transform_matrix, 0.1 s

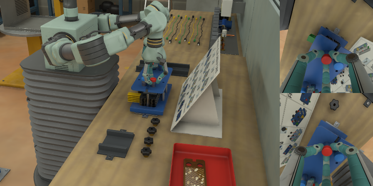R 471 -225 139, 0 0 -100, -100 -1 0, 16, tips 0 -16 146, 15 10 146, -13 7 145. L 435 -53 140, -1 0 -100, 50 87 0, 16, tips 0 15 145, 13 -7 146, -15 -10 146. Base. Camera 687 -1395 692, -20 87 -46, 97 23 1
right matrix: 0.009 -1.000 0.001 0.471 -1.000 -0.009 0.002 -0.225 -0.002 -0.001 -1.000 0.139; gripper: 0.016; thumb: 0.000 -0.016 0.146; index: 0.015 0.010 0.146; middle: -0.013 0.007 0.145
left matrix: -0.867 0.498 -0.008 0.435 0.498 0.867 0.001 -0.053 0.007 -0.003 -1.000 0.140; gripper: 0.016; thumb: 0.000 0.015 0.145; index: 0.013 -0.007 0.146; middle: -0.015 -0.010 0.146
base: 0.000 0.000 0.000

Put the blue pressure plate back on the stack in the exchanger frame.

right matrix: 0.013 -1.000 0.000 0.470 -1.000 -0.013 0.000 -0.223 0.000 0.000 -1.000 0.142; gripper: 0.034; thumb: 0.000 0.018 0.122; index: -0.023 -0.018 0.106; middle: 0.026 -0.012 0.108
left matrix: -0.870 0.494 -0.005 0.434 0.494 0.870 0.003 -0.052 0.006 0.000 -1.000 0.141; gripper: 0.036; thumb: 0.000 -0.018 0.121; index: -0.029 0.011 0.107; middle: 0.023 0.019 0.105
